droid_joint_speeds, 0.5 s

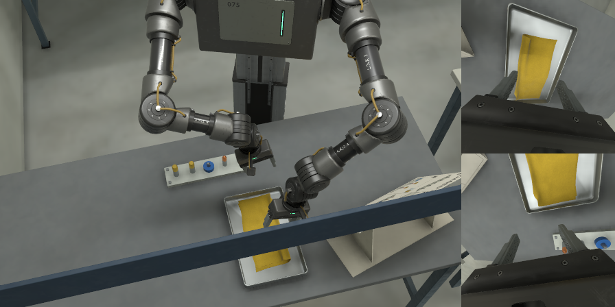R joints 70 2 -106 98 -61 -18 161, 358 49 159, -9 24 -97, 33 -91 -26, 80. L joints 81 21 -117 84 -44 -3 -8, 555 129 160, 9 -25 -97, 33 -91 26, 80. Torso joints 945. Base. Camera 1302 117 1690, -54 -10 -84, -14 99 -3

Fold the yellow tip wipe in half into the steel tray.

done
